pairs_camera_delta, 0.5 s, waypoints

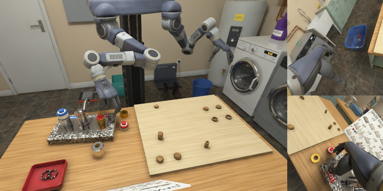R -145 55 736, 3 83 56, 62 42 -66, 56, tips 15 11 125, 24 82 125, 7 82 126, -10 40 64, -22 39 60. L 490 -222 994, 2 83 55, -89 -24 40, 96, tips 15 12 123, 21 -106 124, 4 -106 125, -13 -107 122, -28 -104 102. Base. Camera 539, -2 -84 -55

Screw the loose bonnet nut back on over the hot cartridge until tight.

R: position x=+41 y=+8 z=+52 rotation rx=-0.3 ry=-0.2 rz=+0.4 grip=+1 thumb thumb_x=+0 thumb_y=-1 thumb_z=-1 index index_x=+0 index_y=+0 index_z=+0 middle middle_x=+0 middle_y=+0 middle_z=+0 ring ring_x=+0 ring_y=+0 ring_z=+1 little little_x=+0 little_y=+0 little_z=+0 | L: position x=+0 y=+0 z=+0 | base forward=+0 left=+0 turn_left=+0.0
